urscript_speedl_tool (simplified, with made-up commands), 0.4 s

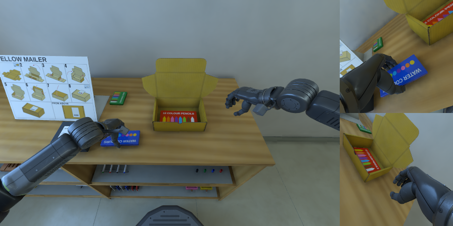R 257 433 398, -9 98 15, -49 -17 86, 26, tips 15 26 124, 21 67 125, 4 68 126, -12 68 121, -28 70 109. L -217 547 337, 7 100 0, 2 0 -100, 64, tips 15 -6 125, 21 -85 125, 4 -85 125, -13 -85 122, -28 -82 110. Base. Head 0 47. Camera 571, 0 75 66, 100 0 0

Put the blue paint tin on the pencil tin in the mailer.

right: speedl(in_tool([0.000, 0.001, 0.000, 0.00, 0.00, 0.00]), a=5)
right: rq_move(186)
right: set_thumb([0.000, 0.000, 0.000])
right: set_index([0.000, 0.000, 0.000])
right: set_middle([0.000, 0.000, 0.000])
right: set_ring([0.000, 0.000, 0.000])
right: set_little([0.000, 0.000, 0.000])
left: speedl(in_tool([0.043, -0.013, -0.167, 0.00, 0.00, 0.00]), a=5)
left: rq_move(125)
left: set_thumb([0.006, -0.041, -0.015])
left: set_index([0.000, 0.022, -0.004])
left: set_middle([0.002, 0.012, -0.002])
left: set_ring([0.002, 0.003, -0.002])
left: set_little([0.000, 0.000, 0.000])
set_base([0.000, 0.000, 0.000])
set_head([0.00, 0.00])
